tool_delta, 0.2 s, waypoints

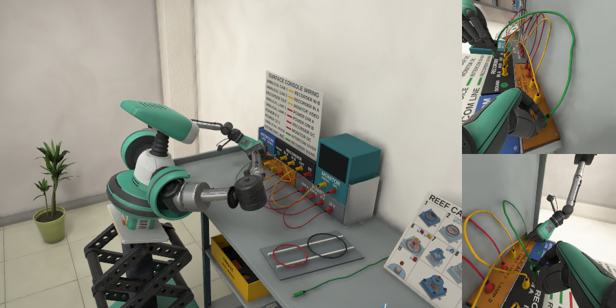R 174 796 1632, 72 50 49, -57 0 83, 0, tips 13 37 124, 16 59 125, 7 44 66, -10 42 59, -21 41 53. L 140 903 1847, 57 73 38, -55 0 84, 0, tips 13 -42 123, 16 -54 124, 7 -44 66, -10 -41 59, -22 -40 53. Base. Camera 948, 0 43 90, 100 0 0

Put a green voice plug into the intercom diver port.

R500500500501500500500t502506498i500494498m500500500r500500500l501500500 L501500502501500501509t502514501i499488501m499500505r500500504l501501503 B500500500
